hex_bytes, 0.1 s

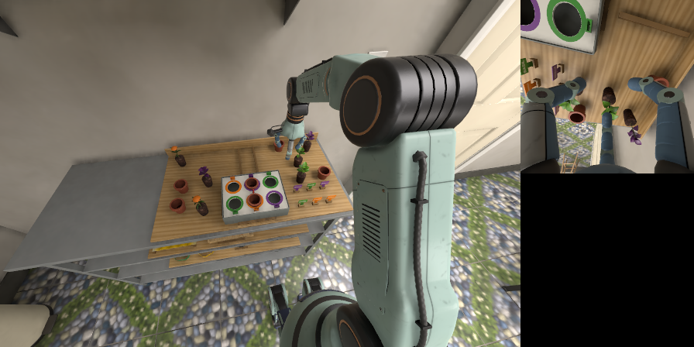R 117 511 523, -2 100 2, 14 -2 99, 70, tips 0 -43 146, 37 21 147, -37 21 146. Base. Camera 668, 0 79 61, 100 0 0

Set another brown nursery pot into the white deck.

8319228567D380876780E800800800800800800800800800800800800
